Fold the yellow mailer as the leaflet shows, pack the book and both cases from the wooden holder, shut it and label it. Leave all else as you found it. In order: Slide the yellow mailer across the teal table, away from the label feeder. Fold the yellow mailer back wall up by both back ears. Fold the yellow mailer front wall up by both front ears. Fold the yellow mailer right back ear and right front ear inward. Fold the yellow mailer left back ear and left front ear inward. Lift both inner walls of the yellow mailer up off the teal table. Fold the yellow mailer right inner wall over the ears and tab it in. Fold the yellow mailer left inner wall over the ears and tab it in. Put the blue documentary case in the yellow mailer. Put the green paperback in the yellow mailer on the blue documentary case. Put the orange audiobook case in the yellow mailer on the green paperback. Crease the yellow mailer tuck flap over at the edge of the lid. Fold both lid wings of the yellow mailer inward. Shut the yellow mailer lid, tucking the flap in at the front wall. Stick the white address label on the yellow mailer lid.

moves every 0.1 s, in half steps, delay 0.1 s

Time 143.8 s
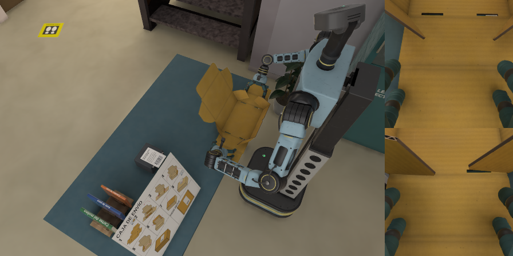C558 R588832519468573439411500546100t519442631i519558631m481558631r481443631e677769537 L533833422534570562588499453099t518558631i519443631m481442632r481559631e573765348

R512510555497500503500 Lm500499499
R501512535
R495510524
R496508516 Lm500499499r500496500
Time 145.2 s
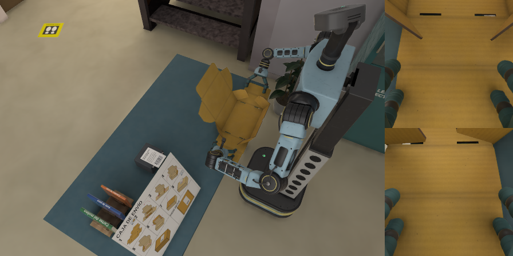C558 R590833529467571437411500546100t518442631i519559631m481558630r481440630e675768538 L534833422533570563589500454099t518558631i519443631m481441631r481555632e574765347

Rm500500501r500505502 L531492530499500502500r500502500
Rm500500501r500506502 L533498548497500503500r500503499
L533498558494500504500
L533498563491500505500
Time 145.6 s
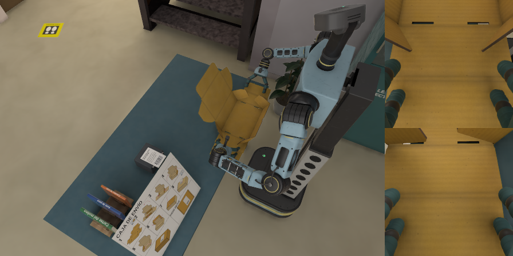C558 R590833529467571437411500546100t518442631i519559631m481559631r481441631e675768538 L539832426532571562589500453099t518558631i519443631m481442631r481557632e576765347

L533498563487500506500
L535498564484500508500
L535500564478500513500
Rr500506501 L534500565475500514500t501501500
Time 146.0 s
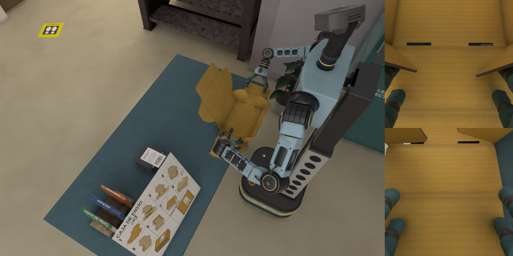C558 R590833530467571437411500546100t518442631i519559631m481559631r481441631e675768538 L544832436530577556588500453099t518558631i519443631m481442631r481558631e575768350

Rm500499500 L534500565472500515500
Rm500498501r500506502 L534502565472500515500i500499499
Rr500506502 L536504566472500515500
L528502554480500511500
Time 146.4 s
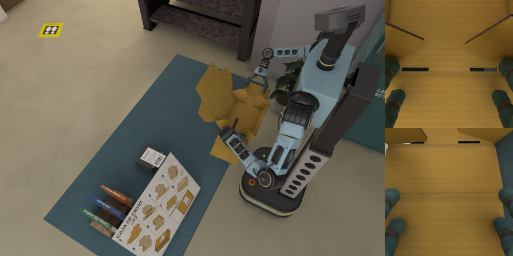C558 R590833530467571438411500546100t518442631i519559631m481559631r481441631e675768538 L549832446523587544588500453101t519559631i519442631m481442631r481558631e572773357

L517500533
L498500495503500499500
Rm500497500 L476498454519500490500i500499500
L462498424530500484500t500500499
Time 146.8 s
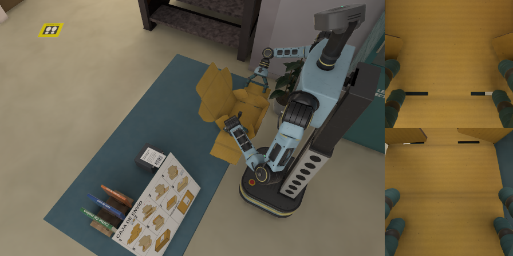C558 R590833530467571437411500546100t518442631i519559631m481559631r481441631e675768538 L552832451520590539588500453100t519558631i519442631m481442631r481558631e572775361

Rr500507501 L454498410538500481500
Rr500507502 L450498409535500482500
L447496407532500485500
Rm500496501 L449496413524500488500t500500501
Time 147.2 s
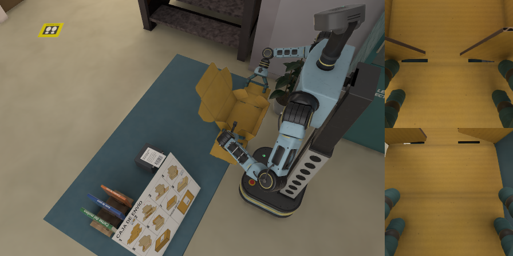C558 R590833530468571437411500546100t518442631i519559631m481559630r481441631e675768538 L545832437529578555588500453100t519558630i519441631m481442631r481558631e574766348

L457496420516500492500
L467498442510500496500i500501500
Rr500508501 L482498465
Rm500496501
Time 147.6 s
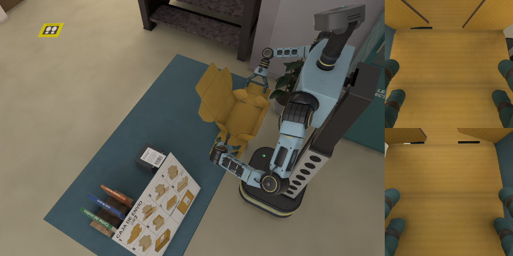C558 R590833530468571437411500546100t518442631i519559631m481559630r481441631e674768538 L538831425533571563588501453100t519558631i519442631m481442631r481558631e574763345

Rm500495502
Rr500508502
hold
hold
hold
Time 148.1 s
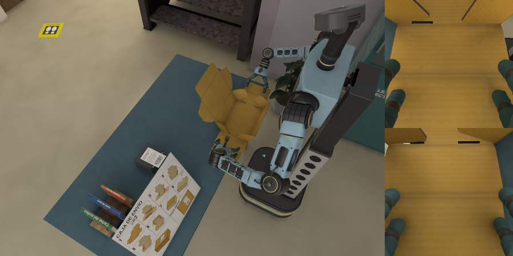C558 R590833530467571438411500547100t518442631i519559631m481559631r481441631e675768538 L537831423533570563588501453100t519558631i519442631m481442631r481558631e574762345

Rm500494501 L501502503
hold
Rr500509502
Rm500494502
hold
Rm500493502
hold
R501506498t500507500i500493500m500491501r500511501 L500498500t500495500i500507501m500506500r500495500
R508494501t500513500i500487500m500487500r500514500 L496490490t500489500i500513501m500512500r500489500
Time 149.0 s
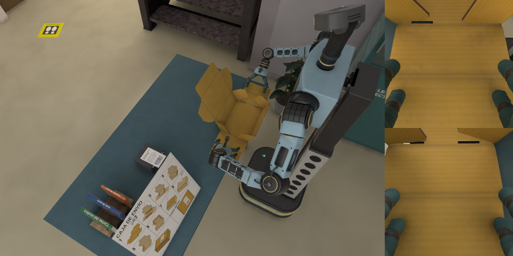C558 R590833530467571438411500547100t518443631i519558631m481559631r481441631e675768538 L537831424533570563588501453099t519558631i519443631m481443631r481558631e574763345

R519480506t500513500i500487500 L490478477t500489500i500513500m500512500r500489500
R530464512501498503500t500513500i500487500m500488500r500513500 L487468462501502503500t500489500i500511500m500512500r500489500
R538454513503496508500t500512500i500487500m500488500r500512500 L490464455504504506500t500489500i500511500m500512500r500489500
R540458512507490516500t500512500i500487500m500488500r500513500 L497468454507508514500t500489500i500512500m500512500r500489500
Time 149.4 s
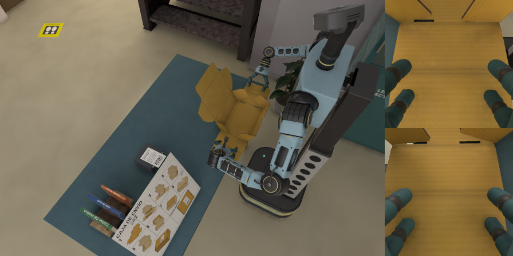C558 R592830531467571438411499546069t518459631i519544631m481546631r481456631e679765539 L536828420533570563588501453072t519544632i519456631m481456631r481545631e574759342

R542468508509486521500t500512500i500487500m500488500r500512500 L503478456511512520500t500489500i500511500m500512500r500489500
R541482506511482526500t500512500i500488500m500488500r500512500 L509486463516518526500t500489500i500512500m500512500r500489500
R538490502513480531500t500505500i500489500m500488500r500512500 L512494466518520529500t500488500i500512500m500512500r500488500
R536496502516480535500t500505500i500495500m500489500r500505500 L517496468520522532500t500494500i500505500m500505500r500489500
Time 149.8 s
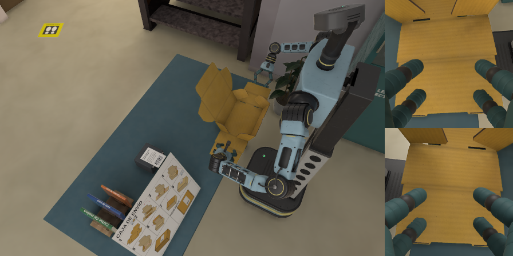C558 R599825533463570439409487539040t518473631i519529631m481532631r481470631e686761538 L536824413529570565584514447045t519531632i519469631m481470631r481533631e579755338

R537498500516478536500i500495500m500495500r500505500 L519500469521522534500t500494500i500506500m500505500r500494500
R537500500517478537500m500497499r500503499 L521502470520522536500t500498499i500503499r500498499
R537502500517476537500t500508498i500486497m500488497r500514497 L520504471522524537500t500492498i500511498m500510498r500492498
R535504499519476538500t500503499i500496499m500494499r500505499 L520504471522524537500t500499500i500501500m500502500r500498500
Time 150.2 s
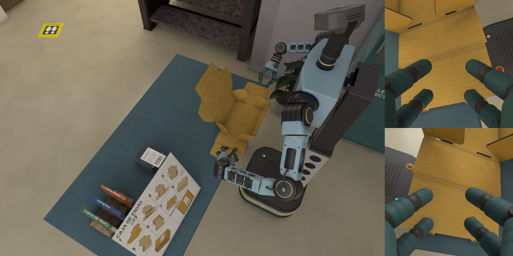C558 R604824533456567440410465526030t518477631i519523631m481524631r481476631e693759534 L538824408525567570572536440031t519524631i519476631m481476631r481525631e586755336

R535506499519476538500t500499501i500502501m500500501r500499501 L520504471522524537500
R535504499519476538500t500496501 L520504471520524536500
R535504499517476537500i500504501m500504501 L520504471520524536500
R535504499517476537500 L519504473522524537500
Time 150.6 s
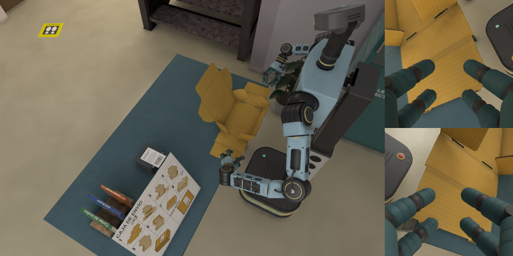C558 R609825533451564441416447512027t518478631i519521631m481521631r481479631e696759529 L541825404521563574557554438029t519523631i519477631m481478631r481523631e592756336

R535504499517476539500 L519504473522524537500
R535504499518476540500 L519504473522524537500
R534504501518476540500 L520506471522524537500
R533506498519476538500 L518506473522524537500
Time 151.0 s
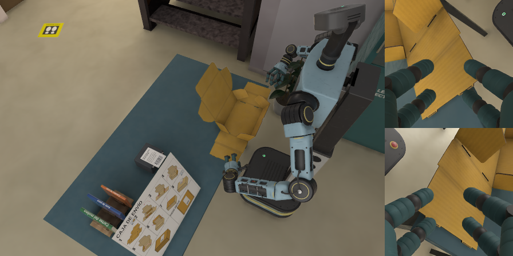C558 R615825533445558440431428493030t518477631i519523631m481523631r481477631e699760522 L545825400519558580533573440030t519523631i519477631m481478631r481523631e600758338

R532506500517476537500 L519508473522524537500e519508507
R532510500517476537500 L517508474521524534500
R530514499517476537500 L517512474519522533500
R529520499516478535500 L516520476520520532500
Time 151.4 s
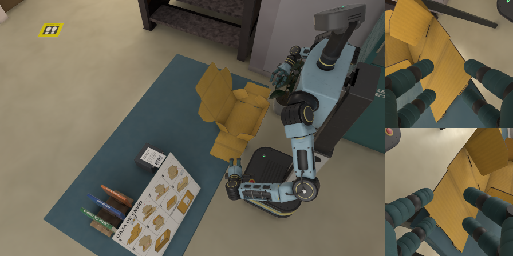C558 R621826533441552438450416477030t518477631i519523631m481523631r481477631e700762519 L548826395519551584509584446030t519523631i519477631m481478631r481523631e602759340

R526530500514480529500 L515530478517518528500
R517546500511486522500 L510548485513514520500
R511558500 L506558491
R504548500 L503548499502504505500
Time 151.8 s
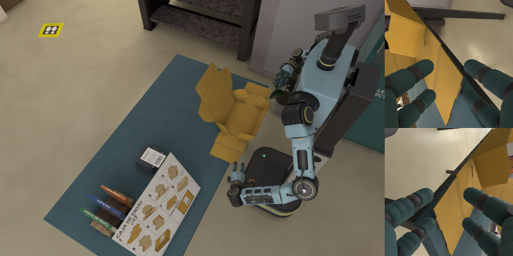C558 R624831533440547435467412467030t518477631i519523631m481523631r481477631e697765518 L550832392519546587491589455030t519523631i519477631m481478631r481523631e601764343

L500528500
R500510500
hold
hold
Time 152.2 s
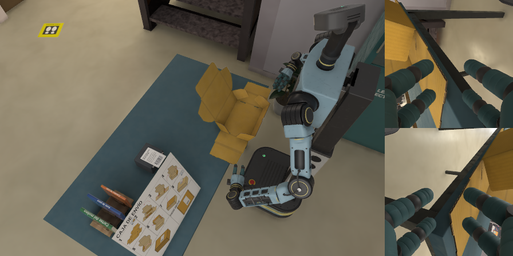C558 R625836533440547435468412466030t518477631i519523631m481523631r481477631e695767518 L550836392520546587490589455030t519523631i519477631m481478631r481523631e600765344

hold
hold
hold
R499500502
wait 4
L498500499e510514517
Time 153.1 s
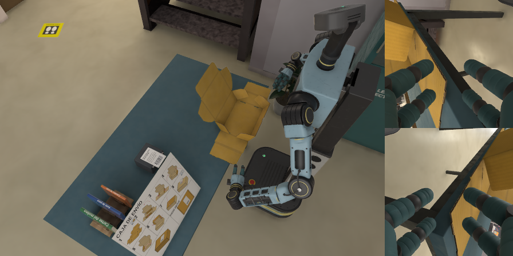C558 R625836533440547435468412466030t518477631i519523631m481523631r481477631e695767518 L550836392519546586490589455030t519523631i519477631m481478631r481523631e600765344

Le522532537
Le529546557
Le527552567
L502500501e519544559
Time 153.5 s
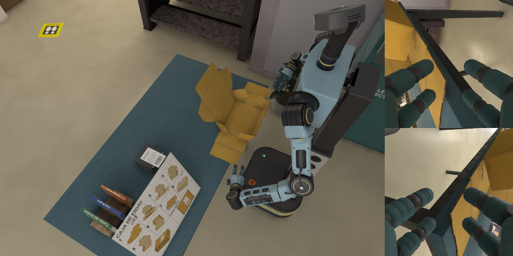C558 R625836533440547435468412466030t518477631i519523631m481523631r481477631e695767518 L550836392519546587489589455030t519523631i519477631m481478631r481523631e604771351

Le512528539
hold
R498500499
hold
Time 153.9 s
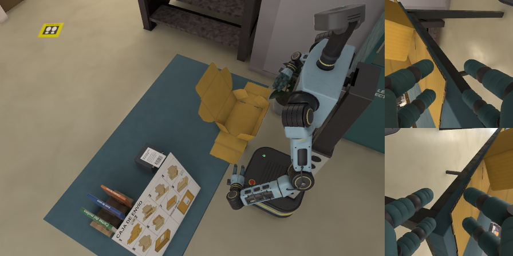C558 R624836533440547435468412466030t518477631i519523631m481523631r481477631e695767518 L550836392519546586490589455030t519523631i519477631m481478631r481523631e605775356

hold
hold
R497508497t500501499i500498499m500497499r500503499 L501506507t500499500i500501500m500501500r500499500
R491514490500498500500t500505499i500492498m500492498r500508498 L502512516
R483518483t500502500i500497499m500496499r500504499 L504516527498500499500
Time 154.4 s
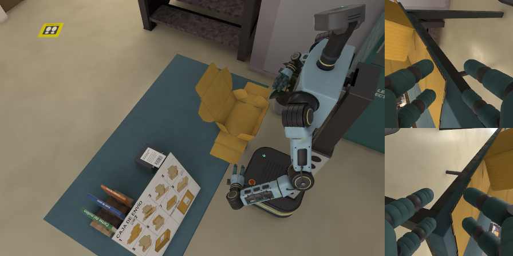C558 R624837533440547435468412466028t518478630i519522631m481522631r481478631e695767518 L550837392519546586490589455029t519522631i519477631m481478631r481523631e605775356

R476516473t500505499i500492498m500492498r500508498 L507514537
R470510466t500498501i500504501m500504501r500496501 L509510547
R467504463 L510504549
R470500466 L510502545499498502500
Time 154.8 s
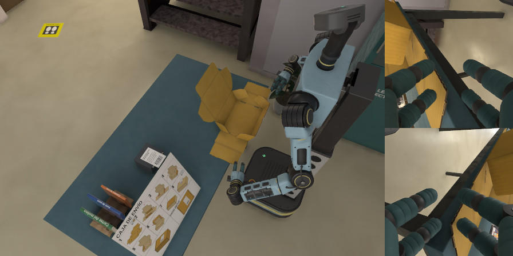C558 R620839528441547435468412465024t518479631i519519630m481519630r481481630e693769516 L551839399520547586490588454028t519522631i519478631m481478631r481522631e607776359

R474500472 L509500536
R483500483 L506500524
hold
hold
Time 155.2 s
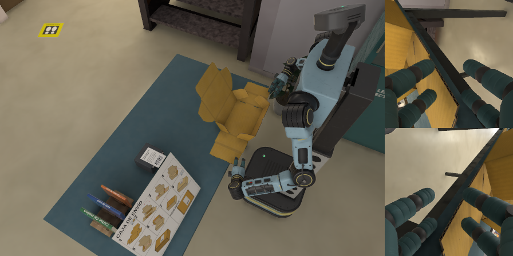C558 R616839524441547435468412465028t518478631i519522631m481522631r481478631e693770515 L552839404519547586490588454028t519522631i519478631m481478631r481522631e609777361

Rt500505500i500496500m500495500r500505500 Lt500494500i500505500m500505500r500495500
hold
Rt500505500i500496500 Lt500494500i500505500m500505500r500495500
Rt500505500i500496500m500495500r500505500 Lt500494500i500505500m500505500r500495500
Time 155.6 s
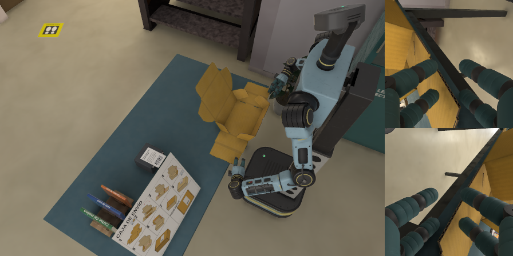C558 R616839524441547435468412465020t518483631i519518631m481518631r481483631e693770515 L552839404519547586490588454018t519516631i519482631m481483631r481518631e609777361

Rt500505500i500496500m500496500r500505500 Lt500494500i500505500m500505500r500495500
Rt500505500i500496500m500496500 Lt500494500i500505500m500505500r500495500
Rt500505500i500496500m500495500r500505500 Lt500494500i500505500m500505500r500495500
Rt500505500i500496500r500505500 Lt500494500i500505500m500505500r500495500
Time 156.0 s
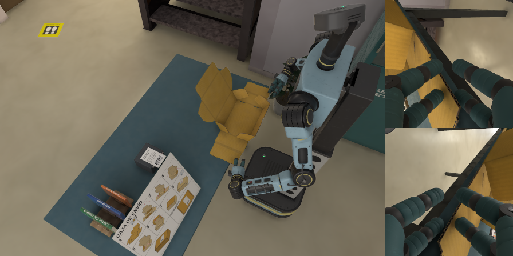C558 R616839524440547435468412465009t518489631i519514631m481513631r481488631e693770515 L552839404519547586490588454005t519509631i519487631m481488631r481512631e609777361

Rt500505500i500496500m500495500r500505500 Lt500495500i500505500m500505500r500495500
Rt500505500i500496500m500501500r500505500 Li500505500m500501500r500495500
Rt500504500i500496500m500501500r500505500 Li500506500r500494500
Ri500496501r500502500 Lt500494497i500508496m500509496r500492496
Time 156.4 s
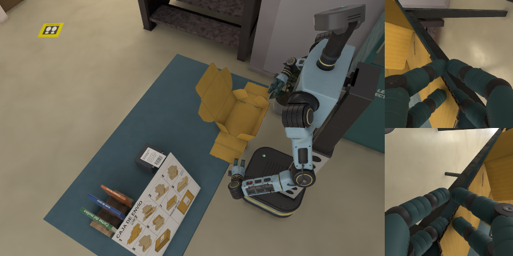C558 R616839524440547435468412465000t518495631i519510631m481512631r481492631e693770515 L552839404519547586490588454000t519505632i519492632m481489632r481508632e609777361

Ri500496501r500499500 Lt500493496i500509495m500512495r500491495
Ri500495500 Lt500496498i500504497m500507497r500496497
Rt500506497i500493496m500492497r500509496 Lm500506498
Rt500505498i500495497m500494498r500507498 Li500504498
Rm500494498r500507498 Li500504498
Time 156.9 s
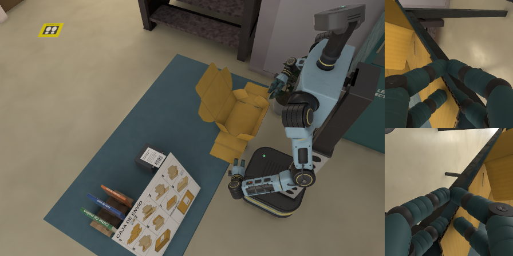C558 R616839524440547435468412465000t518495631i519508631m481512631r481494631e693770515 L552839404519547586490588454000t519504631i519492631m481491631r481508631e609777361

R500498500 Lt500498499
R498476499504494500500 L502476501497508503500
R497446497513484501500e526470517 L503444503494516509500
R493418491518476499500t500503498 L506416511488524513500
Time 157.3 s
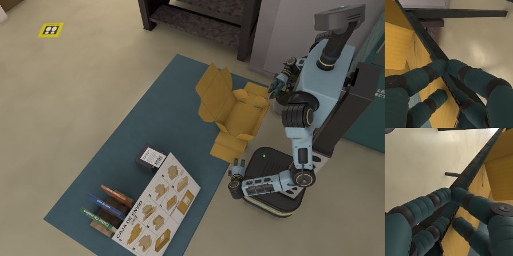C558 R616839524441547435468412465000t518496631i519508631m481511631r481494631e693770515 L552838404519548586489588454000t519504631i519491631m481491631r481509631e609777361

R489404480519472495500i500496497 L509404521485528511500
R482404469517472490500i500496498 L513402533481528510500
R477406461517474485500i500496498 L515408543478528506500
R472414452516478481500 L517416550475526503500i500503498
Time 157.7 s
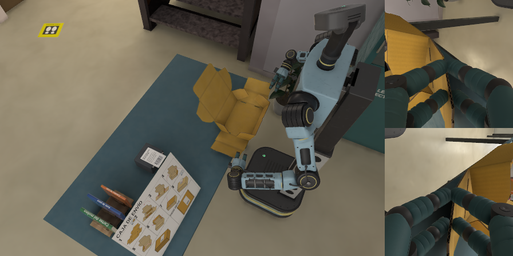C558 R615823521453557433472418450000t518496631i519509631m481510631r481495631e699761521 L554823407528557577476582448000t519504631i519492631m481493631r481508630e611772354

R470422447516482476500t500502499 L516424556472522500500
R467432443516486472500 L519434559468518498500
R464440440516488472500 L520442562468516498500
R461448437516492470500 L521450565467512497500e433504490
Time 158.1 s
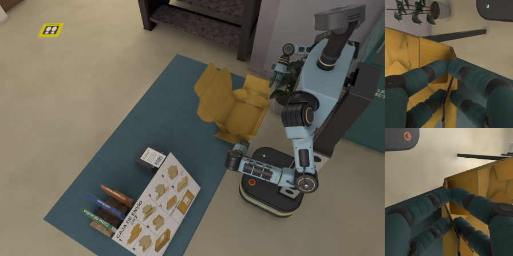C558 R610811513469569435466428440000t518496631i519509631m481511631r481495631e698757529 L557811416536569562468572438000t519504631i519491630m481492631r481508630e605771351

R459456436515494469500 L522456567467510495500e416502488
R460464434515498469500i500496498 L526462569465506495500e409504496
R462470435515500469500 L530470570465504495500e398500502
R462478435515502469500 L534476570465500497500e392500512
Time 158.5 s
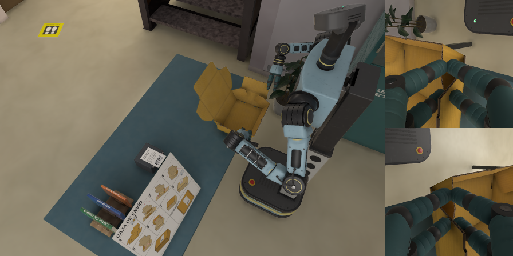C558 R604804503484579441457440432000t518496631i519509631m481512631r481495631e688759539 L560804426541579545466560427000t519504631i519491630m481491631r481508630e591772350

R463484438515504469500 L536484566465498497500e393502524
R478490463509502482500 L522492537481498499500e430492508
R501498503499500502500 L500500496503500499500
R523506535489498517500t500502499 L483508461522500500500
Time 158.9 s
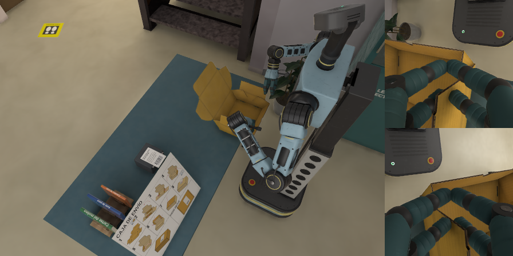C558 R599802495495585447448453429000t518496631i519509631m481512632r481495631e676765541 L565802435541585532467547418000t519504631i519491630m481491632r481507630e578770352

R536512551485498526500 L476514443532502500500
R540518557484498530500 L472520435534500501500
R539524559485500531500i500497499 L468526435535498503500
R534530559486502529500t500499500i500500499m500496498r500500499 L467530437533496505500t500501499i500501499m500503498r500499500
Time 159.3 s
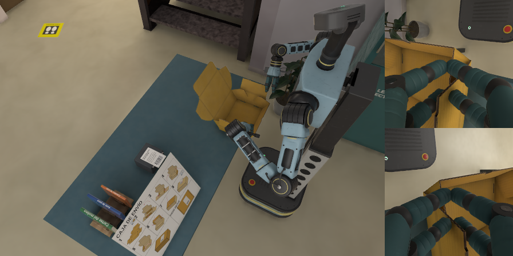C558 R604804502484579440457440433000t518496631i519509630m481512632r481496630e690755540 L561804427542579545466559427000t519504631i519491630m481491632r481507630e588765344

R532534554487506527500t500489500i500508500m500503499r500491500 L470534440531496504500t500510500i500493500m500495499r500507500
R532538549488508525500t500482501i500514501m500510500r500483501 L475538445526494504500t500518501i500487501m500488500r500514501
R531540545488508523500t500482500i500515501m500511500r500483501 L477540450526492504500t500517501i500486501m500487500r500515501
R525534534493508519500t500489500i500510500 L483532461520492504500
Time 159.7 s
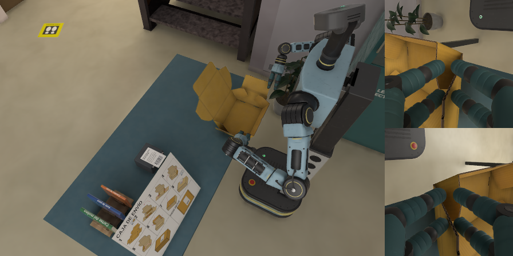C558 R609809511471570435465429439019t518483631i519517631m481517631r481486631e699754532 L556809419539571559467570437017t519517631i519483631m481485631r481515631e597763342

Rt500496500 L490520477
R505510509i500501500 Lr500502500
Li500501500
Lt500499500i500501500
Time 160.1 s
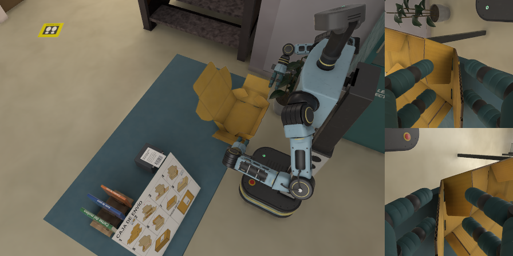C558 R611812514465566434468425442032t518476631i519524631m481523631r481477631e700754529 L554812415537567565468574442031t519524631i519476631m481478631r481523631e600763343

Rt500501500i500499500
R503496503 L498498495
R507490514499500502500 L493492486501500498500
R515482528 L485484472503498499500
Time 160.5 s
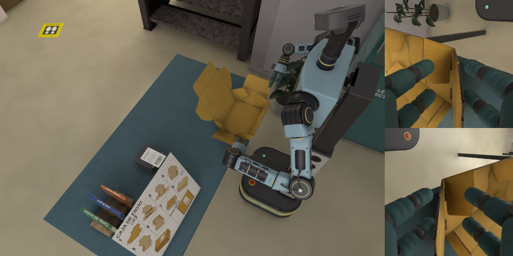C558 R611812515464567434468425442031t518477631i519523631m481523631r481477631e700754529 L554812414537567565468574441029t519523631i519477631m481477631r481523631e600763342

R520474541499502502500 L478476463
R514468545502502501500t500501500i500498500m500498500r500502500 L472470463501498503500t500498500i500502500m500502500r500498500
R487466538510502496500t500508498i500489497m500489497r500511497 L466466484493498506500t500492498i500511497m500511497r500489497
R455464525519500490500t500502499i500498499m500497499r500503499 L461466512485500511500t500498499i500502499m500502499r500497499
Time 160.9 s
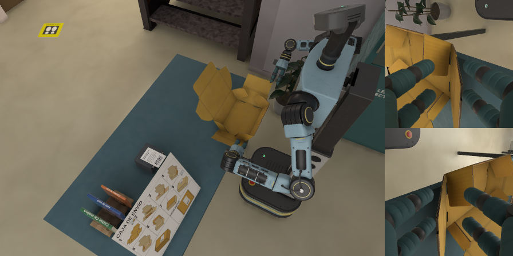C558 R613807522463567435468426441026t518479631i519521631m481520631r481479631e702752529 L550807409535567565468574441024t519520631i519480631m481480631r481521631e599762341

R423466514528500483500t500509497i500486495m500486495r500514495 L454468544475500514500i500500501m500500501r500499500
R403466504534498479500t500499501i500502501m500503501r500497501 L453468567467500517500t500502501i500497501m500497501
R396468501537498478500i500503502 L454470576465500518500
R397474499539498479500t500496502e381490598 L459474580464500520500
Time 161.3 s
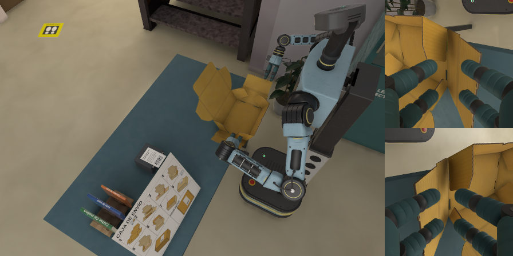C558 R599802523472580447461441429019t518482630i519516630m481516630r481483630e690749545 L542803417530579553462561430023t519520631i519480631m481480631r481519631e586761341

R401484495537496478500e368534561 L470482579464500520500
R402494491536490480500 L485492576464500520500
R400506481534484479500 L501506572463500522500
R400516475534478479500 L515520569463500522500e433534570
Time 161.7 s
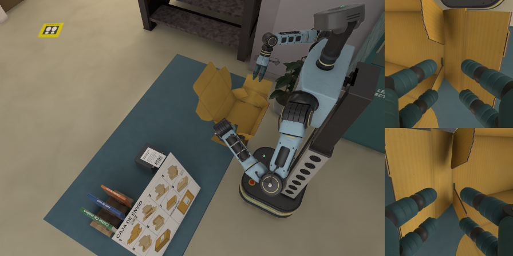C558 R584802522485592464459461418023t518480631i519519631m481520631r481480631e668757552 L538801430521591535456541420024t519520631i519480631m481480631r481520631e568761346

R401524469532476479500 L529532568463500522500
R404526466531474478500 L538536565466500521500
R416524468527476481500 L539534559470500520500
R432518475523480486500 L533528546476500516500
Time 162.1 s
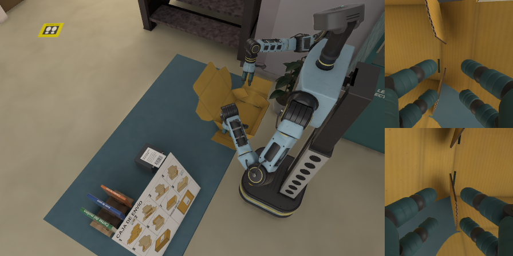C558 R568806518501598479467480408023t518480631i519520631m481520631r481480631e641765547 L543807440510598516453518414024t519520631i519480631m481480631r481520631e561768360

R459510484 L523518529485500511500
L514508514
hold
R501500498502500501500
